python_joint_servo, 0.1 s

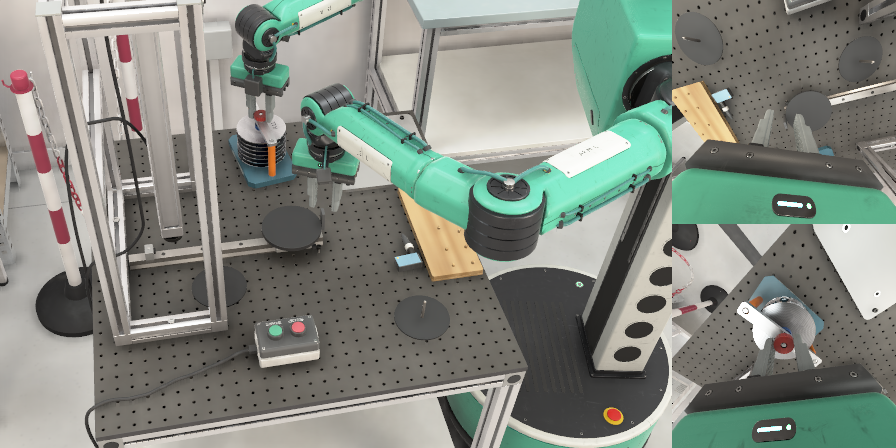R joints 85 11 -91 49 -93 85 146, 773 -92 130, 0 0 -100, -95 31 0, 28. L joints 94 40 -99 93 92 -83 -51, 636 216 176, 0 0 -100, 98 -22 0, 30. Torso joints 641. Base. Camera 651 1314 1231, -2 -70 -71, -100 -1 4
right.servo_j([1.476, 0.185, -1.582, 0.848, -1.628, 1.484, 2.550])
right.gripper.move(0.028)
left.servo_j([1.632, 0.702, -1.720, 1.615, 1.608, -1.454, -0.886])
left.gripper.move(0.030)
torso.move(0.641)
base.move(0.000, 0.000, 0.000)

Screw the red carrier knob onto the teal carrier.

right.servo_j([1.472, 0.184, -1.576, 0.841, -1.630, 1.485, 2.900])
right.gripper.move(0.042)
left.servo_j([1.632, 0.701, -1.720, 1.613, 1.609, -1.454, -0.886])
